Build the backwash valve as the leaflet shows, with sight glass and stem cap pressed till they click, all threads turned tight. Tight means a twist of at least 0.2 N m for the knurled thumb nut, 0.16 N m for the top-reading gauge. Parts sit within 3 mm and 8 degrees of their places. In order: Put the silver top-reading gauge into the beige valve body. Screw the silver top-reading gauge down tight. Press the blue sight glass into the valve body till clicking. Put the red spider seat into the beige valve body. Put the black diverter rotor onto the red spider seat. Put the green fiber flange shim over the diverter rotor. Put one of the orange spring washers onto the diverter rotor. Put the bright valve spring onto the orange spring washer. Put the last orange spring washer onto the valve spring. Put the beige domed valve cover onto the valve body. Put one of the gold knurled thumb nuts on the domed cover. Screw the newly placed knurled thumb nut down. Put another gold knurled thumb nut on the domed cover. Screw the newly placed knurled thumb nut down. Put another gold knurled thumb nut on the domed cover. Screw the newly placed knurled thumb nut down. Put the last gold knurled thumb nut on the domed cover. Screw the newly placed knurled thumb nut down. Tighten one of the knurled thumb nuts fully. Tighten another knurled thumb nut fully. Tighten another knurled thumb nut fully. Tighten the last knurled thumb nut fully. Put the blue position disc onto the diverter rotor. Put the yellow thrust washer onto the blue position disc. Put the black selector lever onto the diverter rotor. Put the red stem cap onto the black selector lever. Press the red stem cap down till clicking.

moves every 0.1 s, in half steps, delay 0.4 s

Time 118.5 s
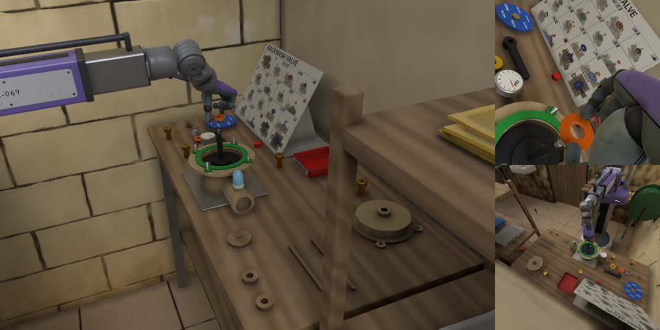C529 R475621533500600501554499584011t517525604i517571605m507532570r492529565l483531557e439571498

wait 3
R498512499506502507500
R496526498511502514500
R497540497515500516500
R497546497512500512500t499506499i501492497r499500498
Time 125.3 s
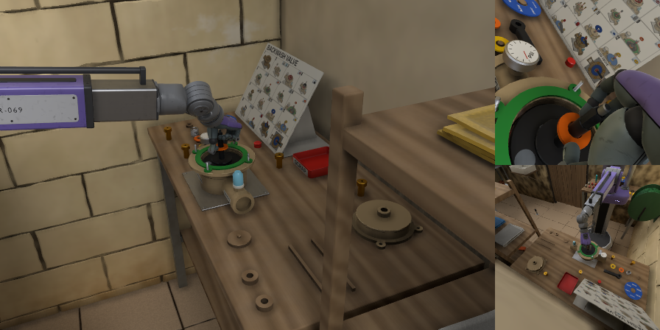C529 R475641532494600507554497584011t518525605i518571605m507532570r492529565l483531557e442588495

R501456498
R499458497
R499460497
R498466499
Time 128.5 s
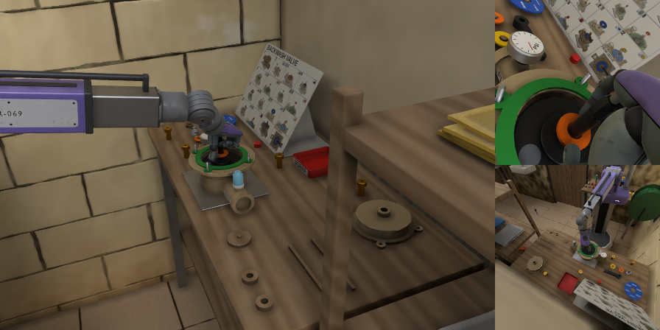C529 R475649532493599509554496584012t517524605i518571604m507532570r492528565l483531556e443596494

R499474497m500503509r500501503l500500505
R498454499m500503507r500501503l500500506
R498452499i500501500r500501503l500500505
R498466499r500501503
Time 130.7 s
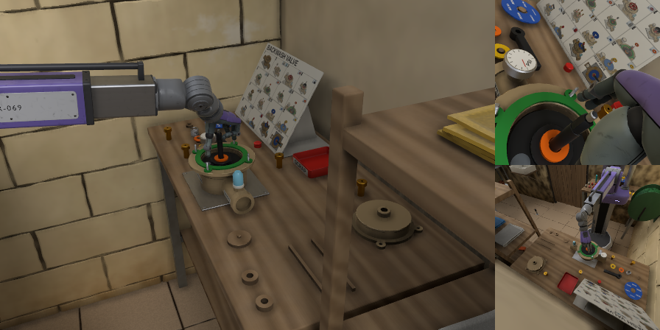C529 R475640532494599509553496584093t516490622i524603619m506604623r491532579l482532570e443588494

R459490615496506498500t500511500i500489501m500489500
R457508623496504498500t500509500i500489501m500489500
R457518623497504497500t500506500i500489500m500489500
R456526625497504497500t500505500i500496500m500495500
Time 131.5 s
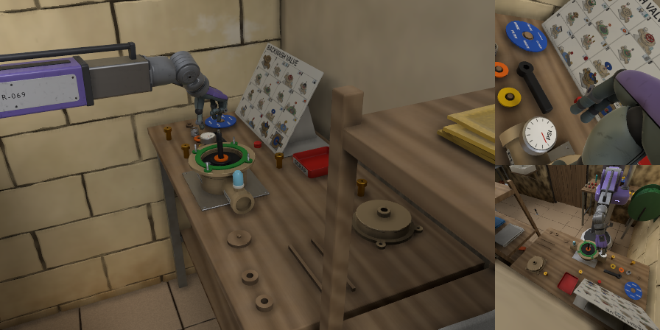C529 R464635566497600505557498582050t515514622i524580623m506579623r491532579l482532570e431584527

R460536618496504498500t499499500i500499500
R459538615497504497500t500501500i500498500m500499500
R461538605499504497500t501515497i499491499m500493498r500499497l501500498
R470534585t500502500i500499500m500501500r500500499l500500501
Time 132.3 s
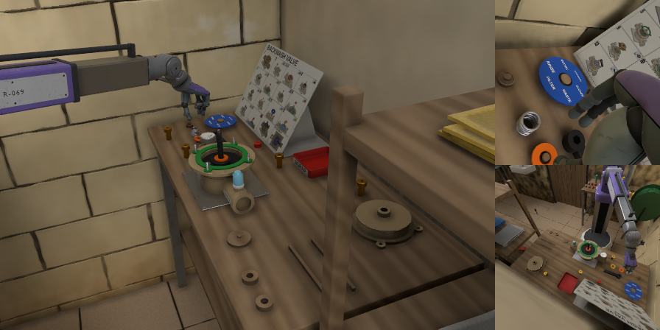C529 R447650614500600500562500578033t516523621i523572622m506571622r491531578l482532569e417597572

hold
hold
hold
hold
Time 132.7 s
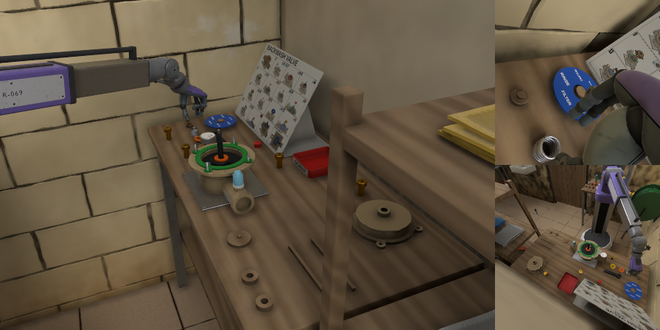C529 R445654620500600500563500578041t515520622i523575623m506576623r491531578l482532570e416599576

R500494496
hold
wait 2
R499510497
R499526497
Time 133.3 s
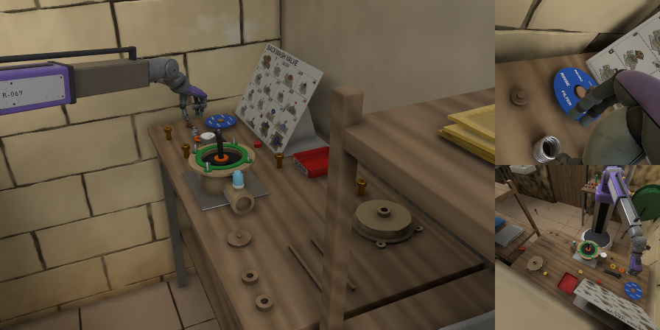C529 R445654620500600500563500578041t515520622i523575623m506576623r491531578l482532570e416599576

R499546497501502498500
R499558497
R499554497
R499536497
R499518497
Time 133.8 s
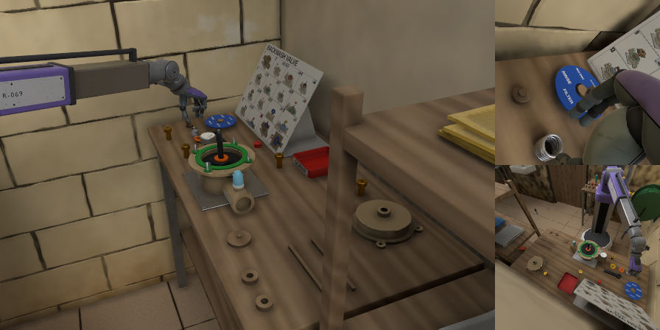C529 R445657620500600500563500578041t515520622i523575623m506576623r491531578l482532570e416604576

hold
hold
hold
Rt500504500i500498500m500496500
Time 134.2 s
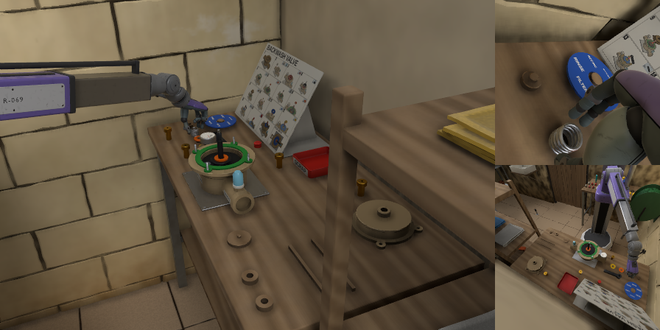C529 R445667620500600500563499577041t515520622i523575623m506576623r491531578l482532570e416611576

Rt500505500i500496500m500495500
Rt500505500m500495500
Rt500504500i500496500m500495500
Rt500504500i500496500m500495500
Ri500496500m500495500
Rt500504500i500496500m500495500
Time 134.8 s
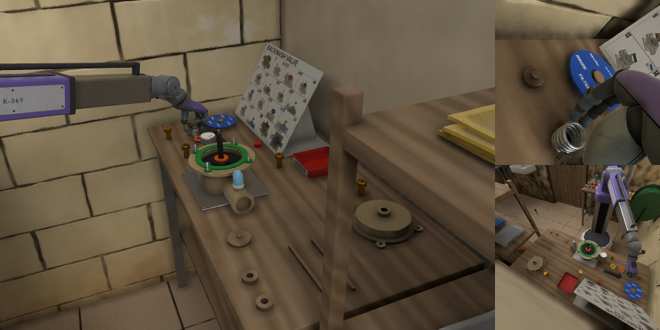C529 R445668620500600500563499577034t515523622i523573623m506572623r491531578l482532570e416611576

Rt500499500i500496500m500499500
Rt500502499i500499500m500498499
Rt501509497i500498499m500496498r500499498l501500499
Rt501515496i499496499m500493498r501499496l502499496
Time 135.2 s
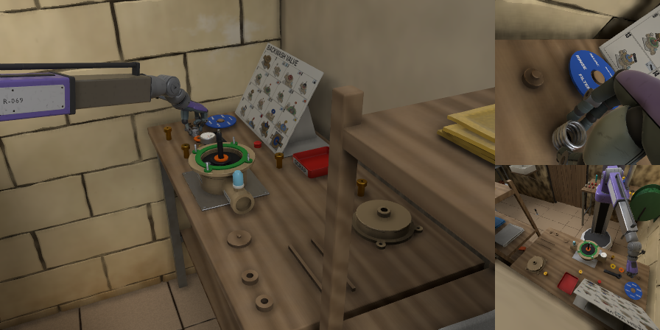C529 R445668620500600500563499577027t515526622i523568623m506567623r491531578l482532570e416611576

Rt501511497m500495498
R502488496m500494498r500499496l502500496
R502474496r500499496l502500496
R505454480500498500500i500495499r500499496
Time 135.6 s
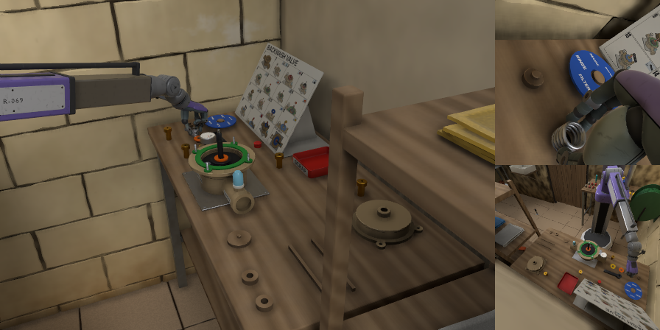C529 R445668620500600500563499577025t515527621i524567623m506566623r491531578l482532570e416611576

R513434457t500510497r500499496l501499496
R523424431500498500500r500499496l500499496
R530422410500498500500t500511497i499495499m500493498r500499496
R532428400500496500500i499494499r500499496l500500498
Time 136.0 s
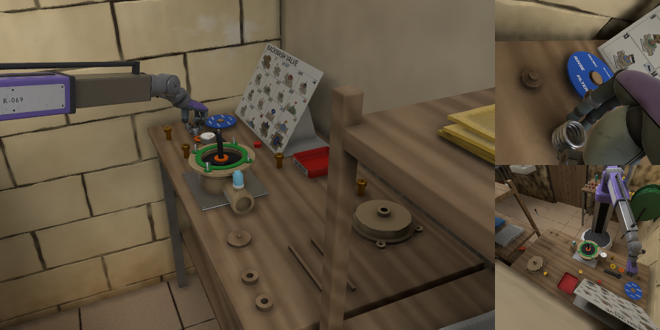C529 R446665619500600500563499578024t516528621i523568623m506566623r492530573l484531564e416607575

R535432395500496500500t501513496m500492497r500499496l500501498
R536438391500496500500t501514496i499493499r500500496
R537440389500496500500l500501498
R538444388499496502500r500500497
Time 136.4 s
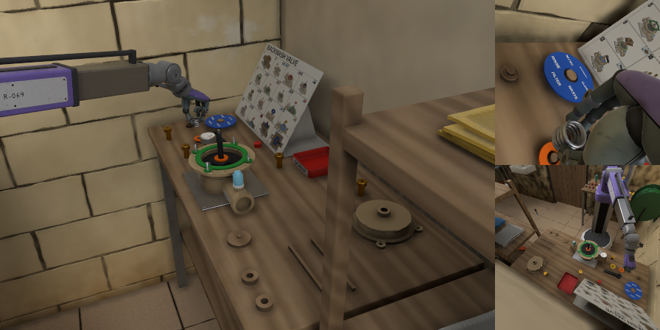C529 R450650605501600500562499579024t515528621i524567623m506566623r492529569l483530560e420594559

R538446388499496502500
R538446388500496500500
R538446388498496499500
R538446388498496499500
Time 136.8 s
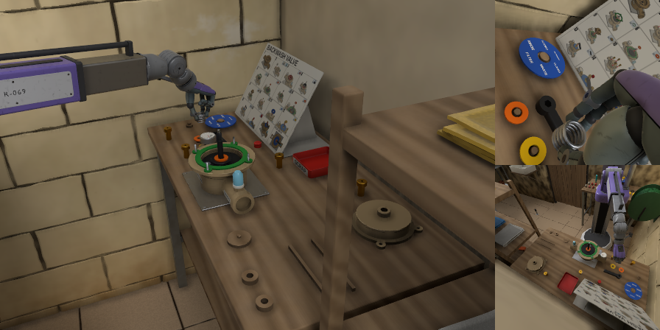C529 R458638583501600501559499581023t515528622i524567623m506566623r492528566l483531557e426584539

R537448389500496500500
R536450393500496500500
R535454399499496502500
R528460418
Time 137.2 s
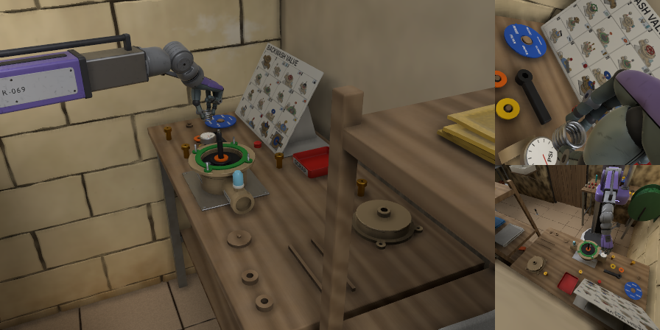C529 R466627560501600500557499582023t515528622i524567623m506566623r492528564l483531556e432575519

R519472443498498499500
R509484467
R503492484
hold
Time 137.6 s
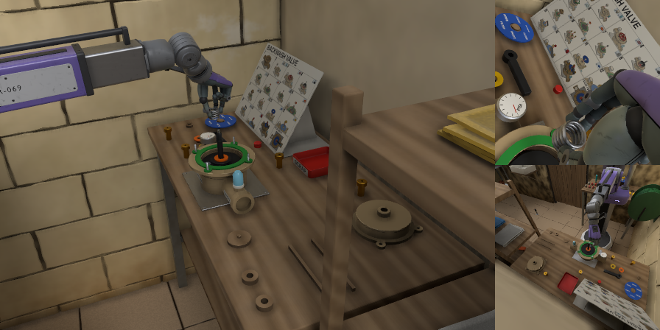C529 R473617539500600501554499584023t515528622i524567623m506566623r492528564l483531556e438568502

Rt502514496r500501498
hold
hold
hold
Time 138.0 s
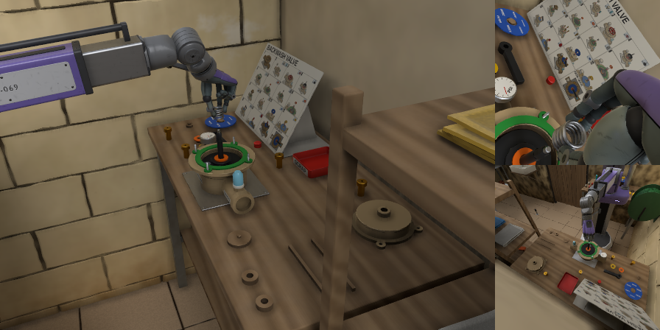C529 R475615533501600500554499584023t515528622i524567623m506566623r492528564l483531556e439566499

R498500499
R497500501
hold
hold
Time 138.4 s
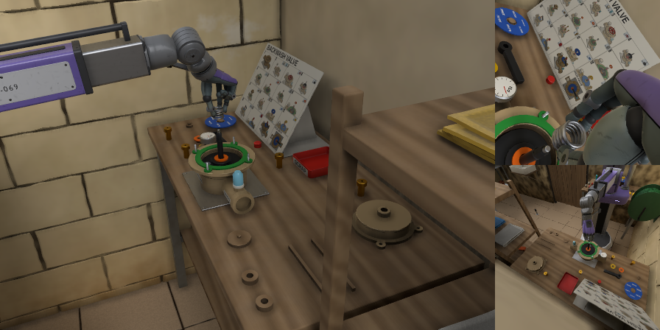C529 R475615533501600500554499584023t516528622i524567623m506565623r492529564l483531556e439566499

hold
R502512496502500501500
R501528494504500502500
R501536494504498502500
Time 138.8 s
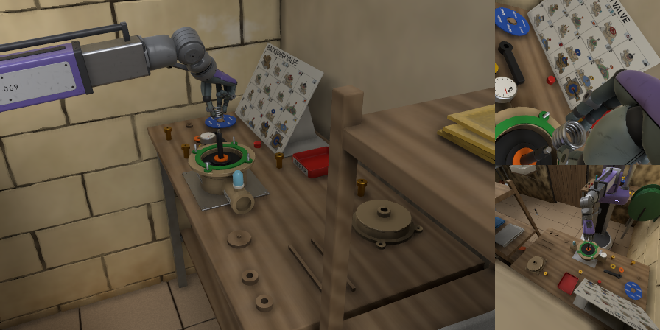C529 R475615534501600500554500584023t516528622i524567623m506565623r492529564l483531556e439566499

R500536496
R500532496
R499528497
R499534497
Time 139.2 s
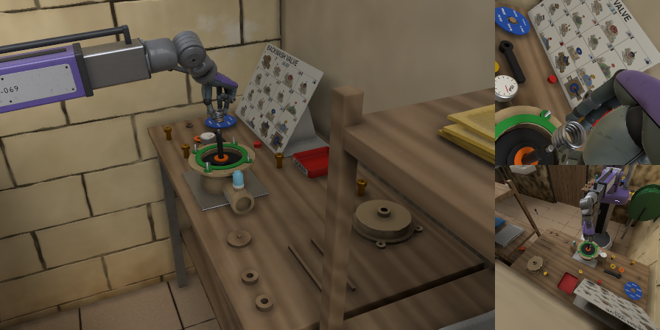C529 R475619533500600502554499584023t516528622i524567623m506565623r492529564l483531556e440570498

R500544500
R501552498
R499554497
R499554497
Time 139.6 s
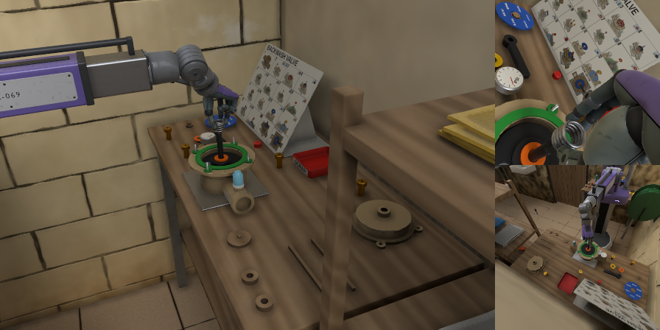C529 R475626533500600502553498585023t516528622i524567623m506565623r492529564l483531556e440576498

R498552499
R498544499
R498530499
R499516497
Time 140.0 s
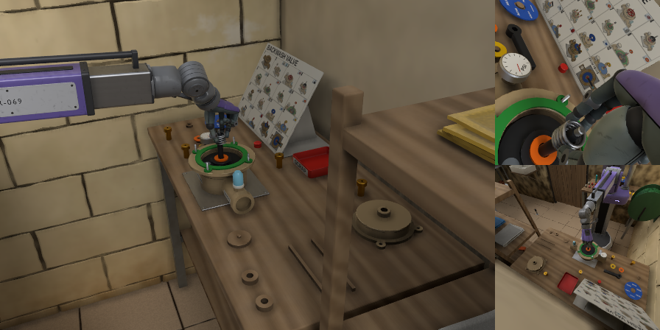C529 R475637533500600502553499585023t516528622i524567623m506565623r492529564l483531556e440586498

hold
hold
hold
hold
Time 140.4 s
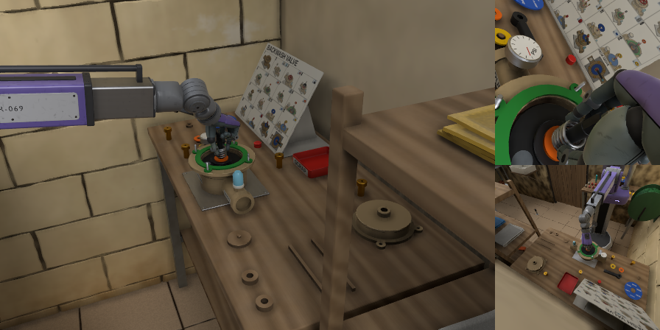C529 R475645533500600502553499585023t516528622i524567623m506565623r492529564l483531556e440592498

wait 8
R500500500
hold
hold
R498498499
hold
R498498499
R499498497
hold
R499500497
hold
hold
R498498499
R496498498i499493498m500494498
hold
hold
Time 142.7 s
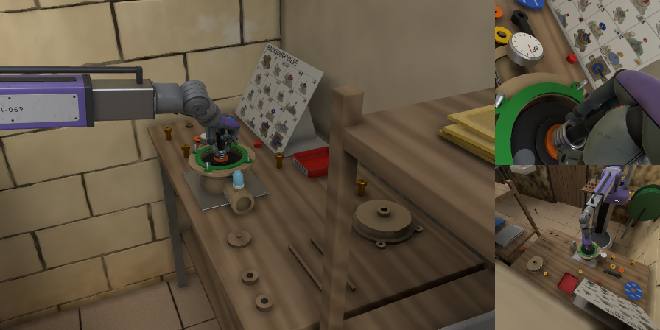C529 R475645533500600502553498585023t516528622i524567623m506565623r492529564l483531556e440592498

hold
R499500497
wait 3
Rt501507498i499496499m500497499
Rt500499500i500499500m500499500r500500499
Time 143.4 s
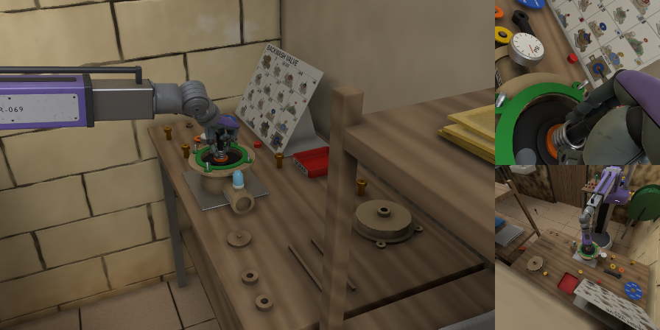C529 R474645533500600502553498585024t516528622i524567623m506566623r492529564l483531556e440592497

Ri500501500m500501500r500500499
Rr499500500
Rt500499500i500501500m500501500r499500500
Ri500501500m500501500r500500499
Rt500495500i500505500m500506500r500500501l500500501
Rt500492500i500509500m500510500r500501507l500499505
Rt500490500i500511500m500511500r500501506l500500510
Rl500499508
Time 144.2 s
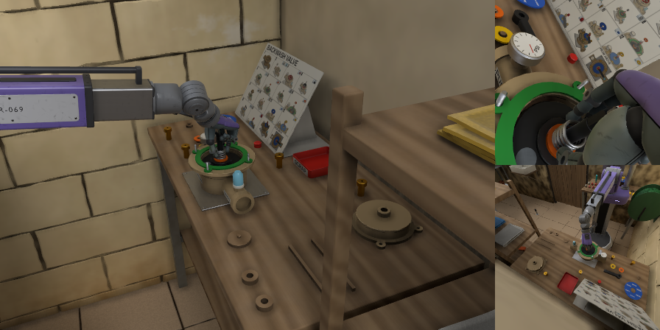C529 R474645533500600502553499585027t516525622i524568623m506567623r492529564l483531556e440592497

Ri500503500r499500505l500501508
Rr499500505
Rl500502504
Rr500501503l500502504
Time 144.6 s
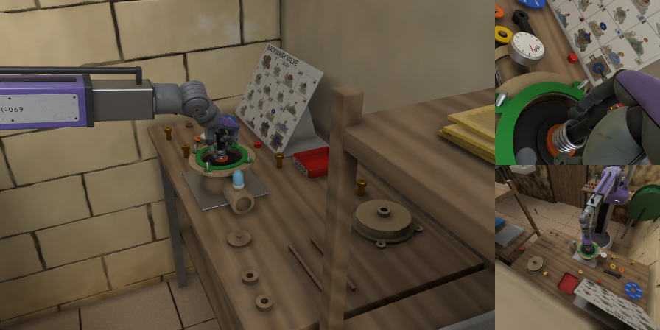C529 R474645533500600502553499585046t516517622i524578623m506578623r492530570l483530563e440592497

R498490499r500501502l500501502
R498476499r500501502l501501502
R495456511
R490438533
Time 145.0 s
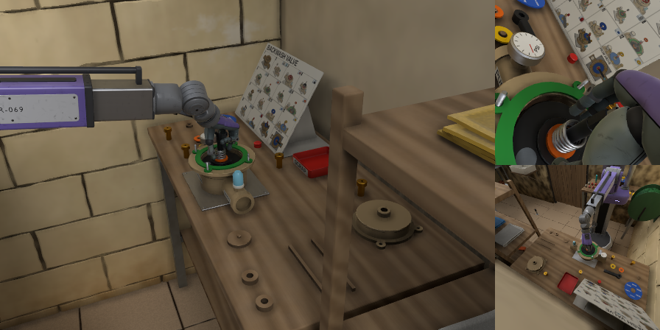C529 R475645533500600502553499585050t516515622i524580623m506580623r492530576l482531568e440592497

R477442564500496500500
R468462595500494500500
R464486613500494500500
R461504619500494500500
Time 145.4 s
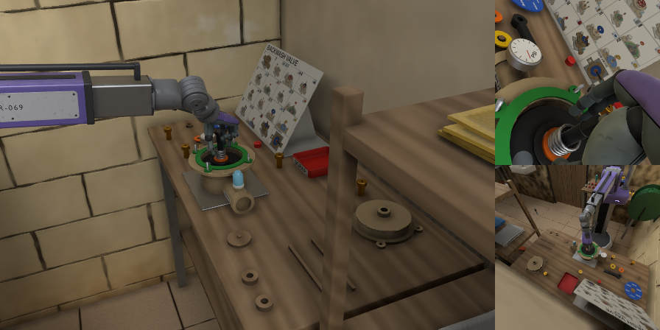C529 R474639534500600502553498585050t516515622i524580623m506580623r492531578l482532570e439585500

R461514619500492500500
R461522614500492500500
R461526614500494500500
R461530614500494500500
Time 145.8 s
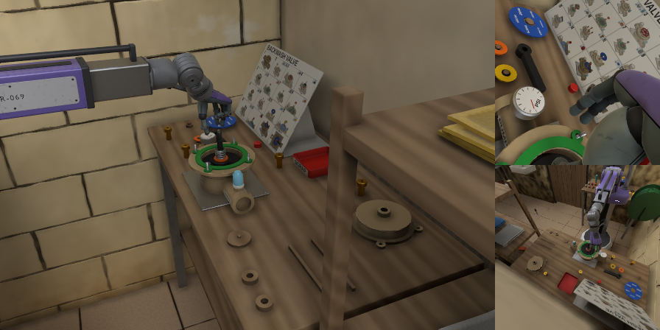C529 R468633554500600501550499586050t516515622i524580623m506580623r492531578l482532570e435582518

R462534612503494499500
R463540611503494499500
R467548601500494500500
R471556588500494500500
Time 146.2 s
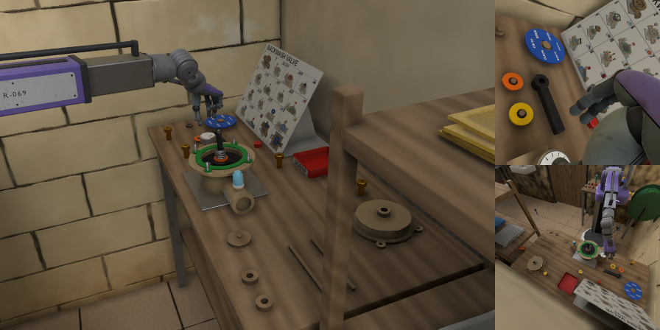C529 R460638578500600500546500589050t516515622i524580623m506580623r492531578l482532570e430586539

R479554561
R488544532
R495530511
hold
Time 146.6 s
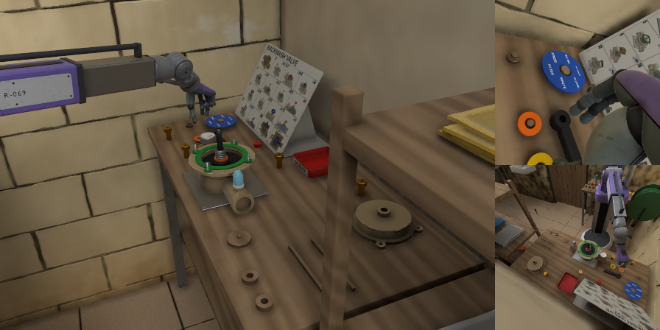C529 R453647600500600499542501591050t516515622i524580623m506580623r492531578l482532570e427595558

hold
R500496496500498500500
hold
hold
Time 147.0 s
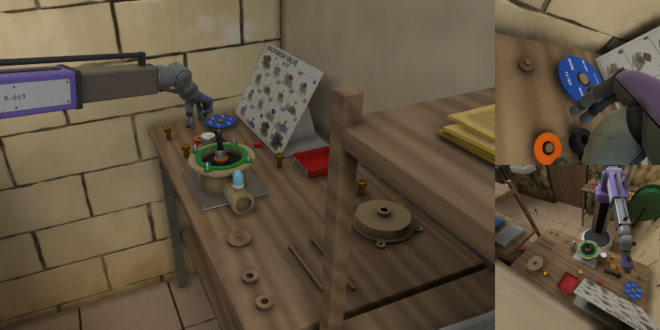C529 R451656607500600500541500591050t516515622i524580623m506580623r492531578l482532570e426601562

hold
hold
hold
R502496496
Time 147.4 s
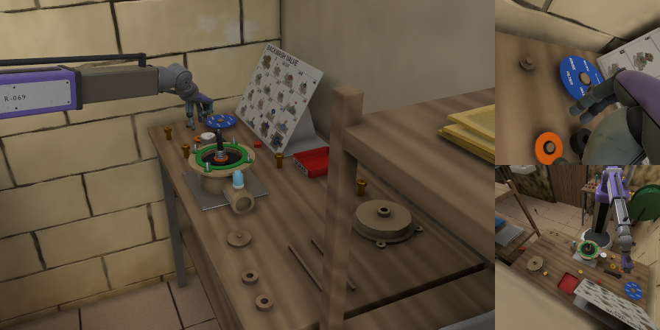C529 R451656607500600500540500592050t516515622i524580623m506580623r492531578l482532570e426601562

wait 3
R499510497
R497524497
R496546498
R496558498502502501500
R499552497
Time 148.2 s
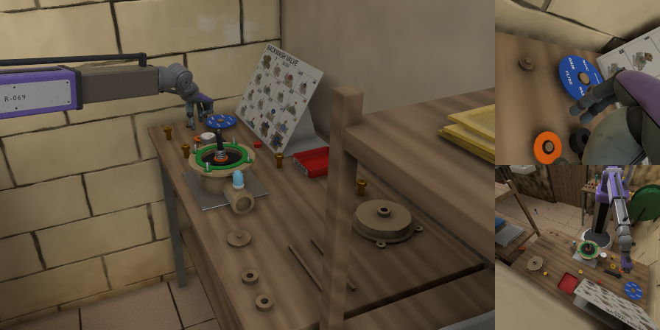C529 R451656607500600500540500592050t516515622i524580623m506580623r492531578l482532570e426601562

R500536496
R501516498
hold
hold
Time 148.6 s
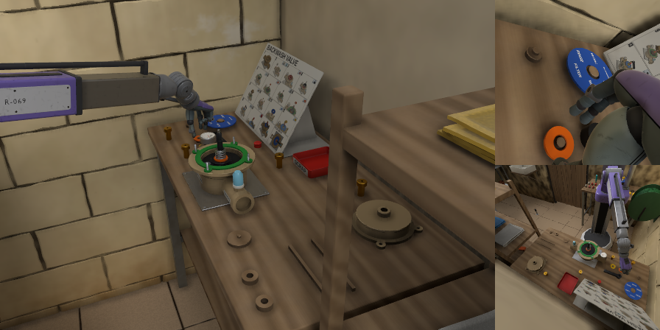C529 R450666607500600500541500591050t516515622i524580623m506580623r492531578l482532570e426610562

hold
Rt499503500i500496500m500496500
Rt499504500i500494500m500494500
hold
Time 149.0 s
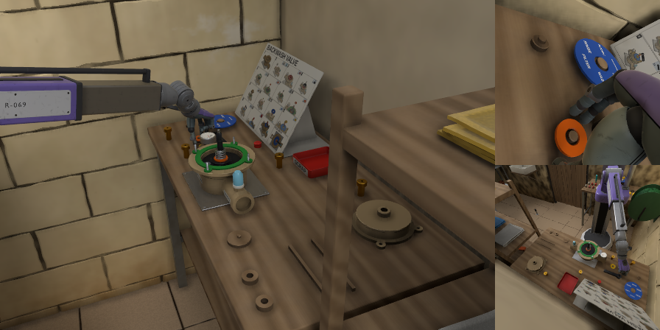C529 R450670607500600500541500591050t516515622i524580623m506580623r492531578l482532570e426613562

Rt500503500i500495500m500494500
Ri500496500m500494500
Ri500496500m500494500
Rt500503500i500496500m500494500
Rt500499500m500499499
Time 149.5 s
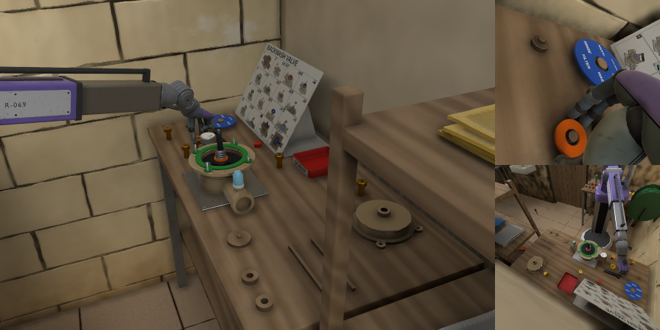C529 R450669607500600500541500591040t515518622i524574623m506573623r492531578l482532570e426613562

Ri500496500
Ri500496500
Rt501507499i499499500m500495499r500500499
Rt501512498i499497499m500493499r500499496l501499497
R500490496l501499496
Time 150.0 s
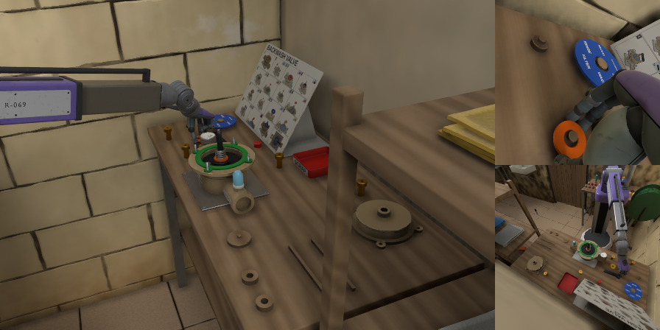C529 R450669607500600500541500591036t515518622i524569623m506569623r492531578l482532570e426613562

R500474496t501512498i499495499m500494498r500499496l502499496
R502452486501502498500m499493498r500499496l502499496
R509428467501508498500t500511498r500499496l502500496
R518414440500514500500r500499496l501499496
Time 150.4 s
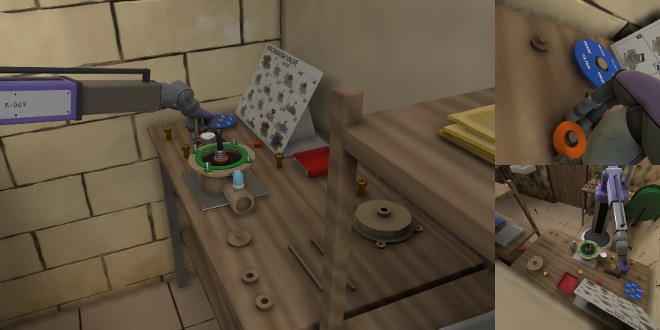C529 R450669607500600500541500591034t515519622i524568623m507568623r492531577l482532569e426612562

R527414418499520502500t500512498r500499496l501499496
R532420400500526500500t500513497i499494499m500492497r500499496l500499496
R533428394500528500500t501515497i499493499r500499496
R535434389500528500500m500491497r500499496
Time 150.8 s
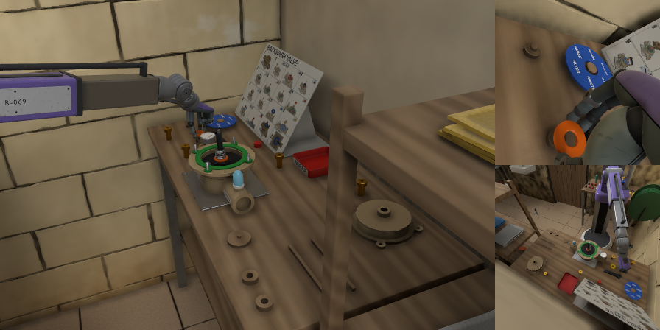C529 R452659603500600501544499590033t515520622i524568623m506568623r492530573l484531563e426601556

R537438389500528500500t501515496r500500496l500501499
R538442388498530499500
R537444385497530501500
R536444387497530501500t500515496r500500497l500501499
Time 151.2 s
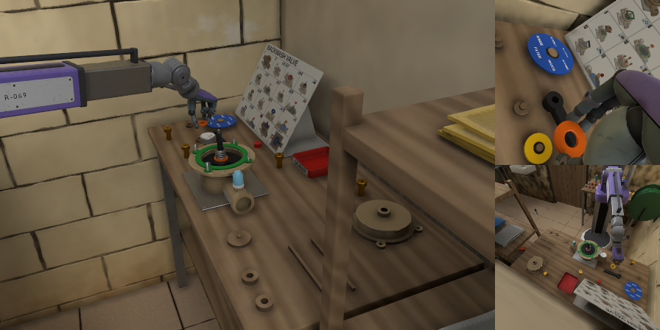C529 R458643583500600501559499581033t515520622i523568623m506567623r492528568l484530559e426589539

R537444385500530500500
R537444389500528500500
R534450397498526499500
R527458416498522499500
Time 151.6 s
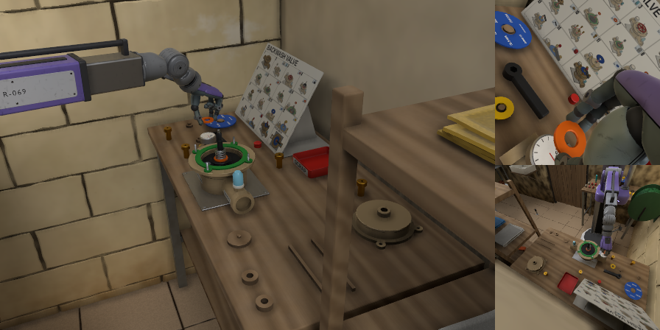C529 R466632561500600501574500567033t515520622i523568623m506567623r492528566l483531557e427579523

R518470440498516499500
R512482464
R505492485498504499500
hold
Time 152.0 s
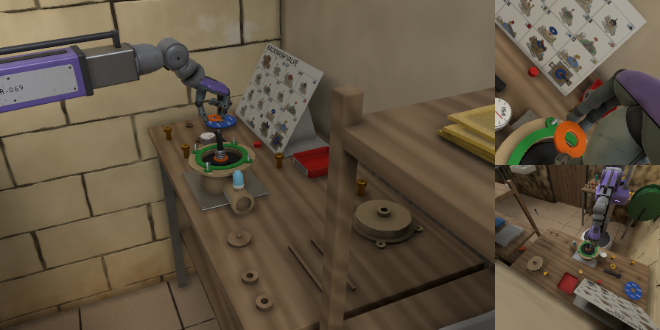C529 R473621539500600501586500551033t514520622i523568623m506567623r492528564l483531556e429571508

hold
hold
hold
hold
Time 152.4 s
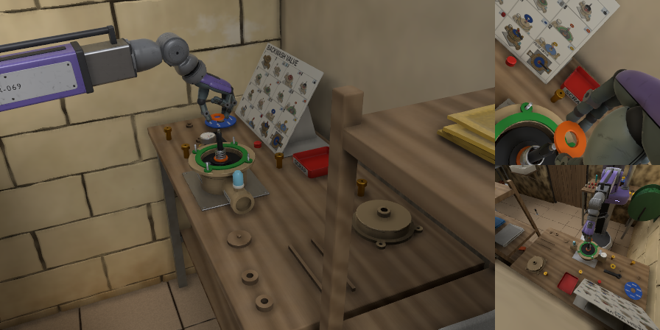C529 R475618533500600500589500546033t514520622i523568623m506567623r492528564l483531556e429569506

R500500500
hold
R498500499
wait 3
R501512498
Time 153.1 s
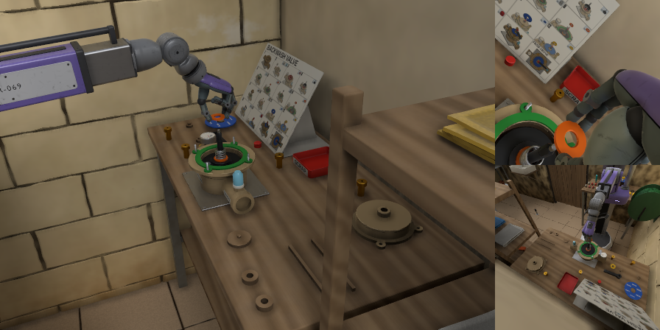C529 R475618533500600500589500546033t514520622i523568623m506567623r492528564l483531556e429569506

R499526497501500498500
R498540499
R498544499
R501538498501500498500
R499528497
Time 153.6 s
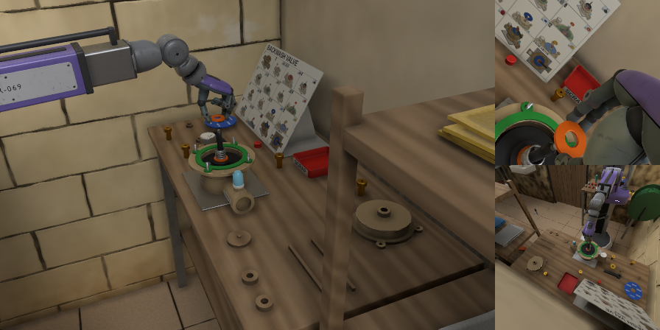C529 R475621533501600500589499546033t514520622i523568623m506567623r492528564l483531556e429571506

R499528497
R500534500
R504544502
R504550500
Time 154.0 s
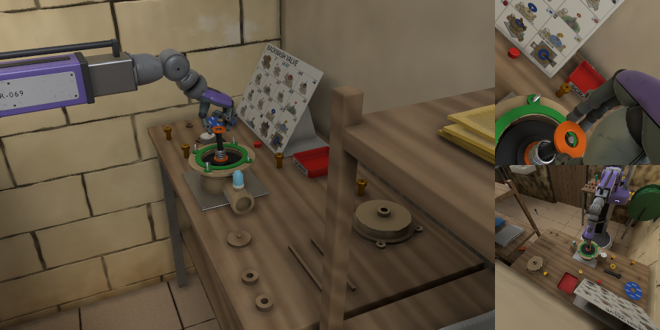C529 R475629533502600501589498546033t514520622i523568623m506567623r492528564l483531556e428578506

R503542499
R501532498
hold
R501504498
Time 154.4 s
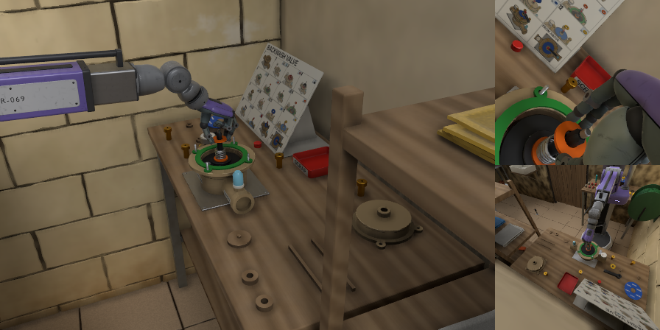C529 R475638534502600501589498546033t514520622i523568623m506567623r492528564l483531556e429585506

hold
Rt500515497m500490496r500501498l501500501
hold
Rt500507498i500497499m500495498r500500499
